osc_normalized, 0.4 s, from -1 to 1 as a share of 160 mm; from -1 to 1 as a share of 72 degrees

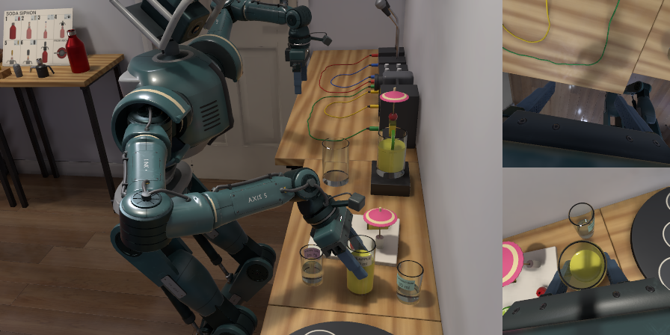R 509 -324 70, 58 -4 -81, -5 -100 1, 56. L 281 390 182, 0 0 -100, 0 -100 0, 110. Base. Camera 531 -1125 742, -24 84 -49, 97 23 -8

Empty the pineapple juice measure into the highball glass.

[-0.028, 0.053, 0.167, 0.006, 0.008, 0.003, 0.20, 0.000, 0.000, 0.000, 0.000, 0.000, 0.000, -1.00, 0.000, 0.000, 0.000]
